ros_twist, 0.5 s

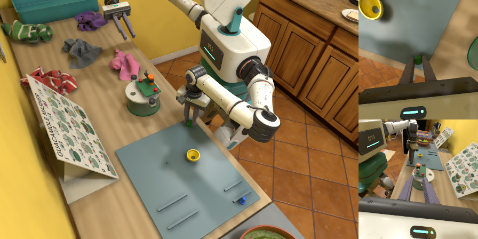R 462 -215 241, -14 89 -43, 99 16 0, 30. L 322 208 41, 0 0 -100, 63 -77 0, 24. Base. Camera 696 851 893, -29 -59 -75, -92 39 6

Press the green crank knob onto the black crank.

right_twist: {linear: {x: 0.000, y: 0.000, z: 0.000}, angular: {x: 0.00, y: 0.00, z: 0.00}}
right_gripper: {position: 0.030}
left_twist: {linear: {x: 0.056, y: -0.108, z: 0.184}, angular: {x: -0.01, y: -0.01, z: 0.08}}
left_gripper: {position: 0.001}
cmd_vel: {linear: {x: 0.000, y: 0.000}, angular: {z: 0.000}}
